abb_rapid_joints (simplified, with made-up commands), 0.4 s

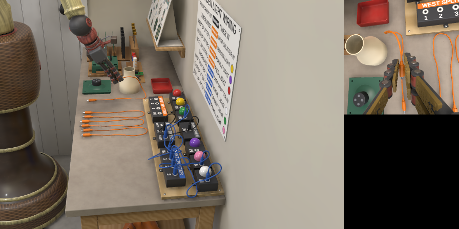R joints 51 28 25 103 74 27 74, 495 -386 123, 49 7 -87, -18 -97 -18, 10. Torso joints 293. Base. Camera 178 -1851 831, 31 80 -51, 94 -34 5
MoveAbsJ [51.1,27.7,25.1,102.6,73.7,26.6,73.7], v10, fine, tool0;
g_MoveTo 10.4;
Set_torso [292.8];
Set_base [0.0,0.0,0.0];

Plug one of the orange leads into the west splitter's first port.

MoveAbsJ [52.2,25.0,44.7,86.4,115.6,38.3,32.9], v300, fine, tool0;
g_MoveTo 7.0;
Set_base [0.0,0.2,0.0];
